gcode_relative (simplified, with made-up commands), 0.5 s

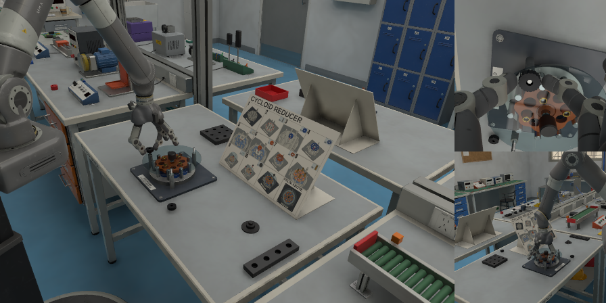R 501 -56 99, 0 0 -100, 96 -27 0, 31, tips 0 -29 175, 30 98 175, 0 25 178, -30 99 175. Base. Camera -371 -853 722, 77 41 -48, 48 -88 2

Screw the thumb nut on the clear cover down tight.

G91 G1 X-0.5 Y0.7 Z0.2 A-0.1 B0.0 C61.2 S34.7
M100 (thumb) 0.0 -1.2 1.1
M100 (index) 0.0 25.0 -16.7
M100 (middle) 0.0 3.1 0.1
M100 (ring) 0.0 22.3 -15.1
